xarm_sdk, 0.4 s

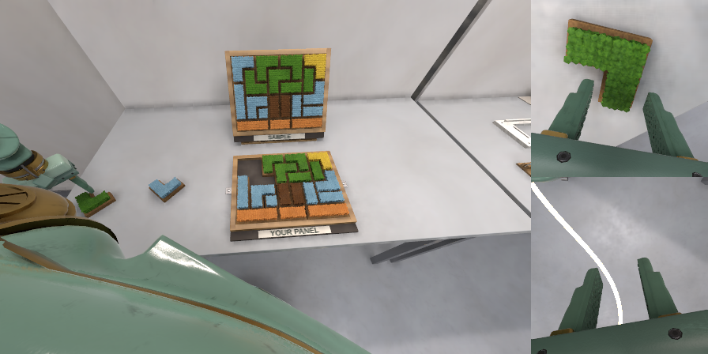R 247 -469 143, 1 0 -100, 96 -29 1, 36. L 145 632 37, 0 0 -100, -96 30 0, 50. Base. Head 26 54. Camera 152 32 484, 52 25 -81, 43 -90 0
right.set_servo_cartesian([246.9, -468.6, 143.0, 179.7, 0.1, 73.4])
right.set_gripper_position(278)
left.set_servo_cartesian([144.7, 632.4, 37.0, -179.9, 0.1, -107.2])
left.set_gripper_position(386)
base.move(0.0, 0.0, 0.0)
head.move(25.7, 54.4)

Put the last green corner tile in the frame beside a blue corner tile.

right.set_servo_cartesian([246.7, -468.9, 142.9, 179.7, 0.1, 73.4])
left.set_servo_cartesian([144.3, 632.2, 24.1, -179.9, 0.2, -107.2])
base.move(0.0, -0.1, 0.0)
